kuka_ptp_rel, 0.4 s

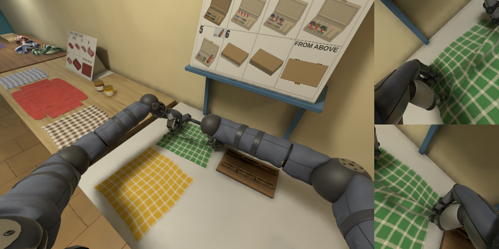R joints 74 3 -88 74 37 -82 87, 609 64 37, 0 2 -100, 98 -20 0, 1, tips 16 34 125, 20 48 125, 3 53 125, -13 47 122, -28 49 109. L joints 48 39 -42 77 60 -62 -4, 653 257 21, -2 -3 -100, -90 44 1, 27, tips 15 -27 124, 22 -68 126, 4 -70 126, -13 -70 123, -29 -71 110. Torso joints 649. Base. Head 18 42. Camera 130 26 567, 71 23 -67, 31 -95 0

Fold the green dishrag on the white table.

R: GRIP(0.0)
L: PTP_REL {A1 0.22, A2 1.15, A3 1.00, A4 2.27, A5 0.13, A6 -0.52, A7 1.27}
L: GRIP(40.0)
L: SET_index({index_x -0.9, index_y 0.1, index_z 0.1})
L: SET_ring({ring_x 0.2, ring_y -2.5, ring_z -0.4})
L: SET_little({little_x 0.5, little_y -2.2, little_z -0.5})
